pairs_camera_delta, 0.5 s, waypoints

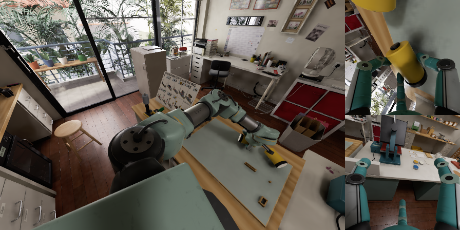R 445 612 -105, 83 -9 54, 41 77 -49, 142, tips 0 -82 147, 71 41 147, -71 41 147. L 485 153 727, 30 27 92, -41 90 -13, 52, tips 0 41 147, 23 -20 144, -23 -20 143. Base. Head 66 41. Camera 671, 0 -75 -66

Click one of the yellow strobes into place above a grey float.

R: position x=+0 y=+0 z=+0 | L: position x=-11 y=-36 z=-24 rotation rx=-0.7 ry=-0.9 rz=-1.2 grip=-15 thumb thumb_x=+0 thumb_y=-27 thumb_z=-9 index index_x=-11 index_y=+18 index_z=-6 middle middle_x=+11 middle_y=+17 middle_z=-6 | base forward=+0 left=+0 turn_left=+0.0
